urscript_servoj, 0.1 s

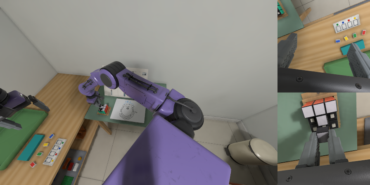R joints 104 -6 11 57 2 -55 1, 611 -142 860, 0 0 -100, -50 86 0, 20. L joints 148 -5 17 81 17 -79 42, 551 112 1152, 0 0 -100, 0 100 0, 94. Torso joints 822. Base. Head -50 52. Camera 99 -57 1530, 39 -47 -79, -77 -64 0
servoj([1.8081, -0.0977, 0.1884, 1.0029, 0.0371, -0.9591, 0.0164]) # right
rq_move(200) # right
servoj([2.5767, -0.0815, 0.2999, 1.4116, 0.2898, -1.3798, 0.7282]) # left
rq_move(0) # left
set_torso([0.822])
set_base([0.000, 0.000, 0.0000])
set_head([-0.8758, 0.9130])

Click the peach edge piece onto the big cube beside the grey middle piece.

servoj([1.7626, -0.1107, 0.1876, 0.9428, 0.0312, -0.9644, 0.0075]) # right
rq_move(255) # right
servoj([2.5777, -0.0811, 0.3002, 1.4129, 0.2901, -1.3799, 0.7283]) # left
set_base([0.000, 0.000, -0.0002])
set_head([-0.8740, 0.9139])
